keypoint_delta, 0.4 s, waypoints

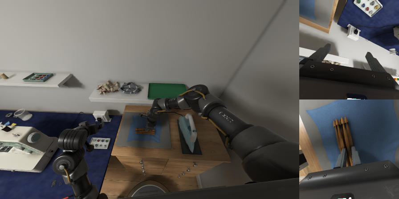R -21 736 401, -25 97 1, 7 1 100, 17. L -343 535 307, -21 71 67, -96 -1 -29, 110. Base. Head -5 45. Camera 1643, 0 71 71, 100 0 0

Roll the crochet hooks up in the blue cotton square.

R500471500499499501500499501 L500500500 B500500499
